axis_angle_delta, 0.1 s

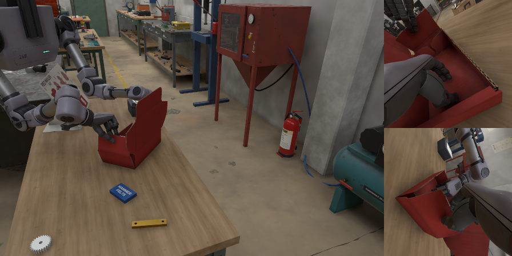R 572 -112 915, 50 18 -85, -19 98 10, 0, tips 14 31 123, 20 44 123, 5 44 124, -12 43 56, -28 40 51. L 558 67 797, 1 -1 -100, -7 100 -1, 39, tips 19 -19 123, 23 -72 125, 5 -75 125, -11 -40 64, -27 -37 59. Base. Camera 1231 -862 1447, -35 82 -45, 92 39 1

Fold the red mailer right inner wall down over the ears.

right position: -0.2 0.3 -0.4; rotation: 0.39 0.49 0.78 0.7; thumb: 0.4 2.6 -0.9; index: -0.1 -1.2 -0.6; middle: 0.0 -1.0 -0.6; ring: 0.0 0.0 0.0; little: 0.0 0.0 0.0
left position: -0.6 -0.2 -1.6; rotation: -0.99 -0.01 -0.17 1.4; gripper: 4.2; thumb: -0.4 0.0 0.1; index: 0.0 -0.4 0.1; middle: 0.0 0.0 0.0; ring: 0.0 0.0 -0.1; little: 0.0 0.0 0.0
base: 0.0 0.0 0.0
